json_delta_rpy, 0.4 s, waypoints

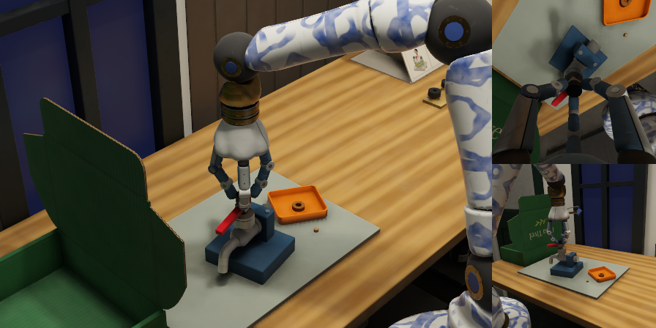R 504 -18 160, -1 -1 -100, -99 -13 1, 23, tips 0 -19 147, 17 10 146, -17 9 147. Base. Camera -108 898 957, 46 -69 -56, -84 -55 -1

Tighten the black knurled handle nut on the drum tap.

{"arm": {"position": {"x": 0.4, "y": 0.5, "z": 0.5}, "rotation": {"roll": 0.3, "pitch": -0.3, "yaw": -6.6}, "grip": 0.03, "thumb": {"thumb_x": 0.0, "thumb_y": 23.6, "thumb_z": -12.4}, "index": {"index_x": -26.2, "index_y": -15.8, "index_z": -17.4}, "middle": {"middle_x": 26.5, "middle_y": -14.3, "middle_z": -17.9}}, "base": {"forward": 0.0, "left": -0.1, "turn_left": 0.0}}
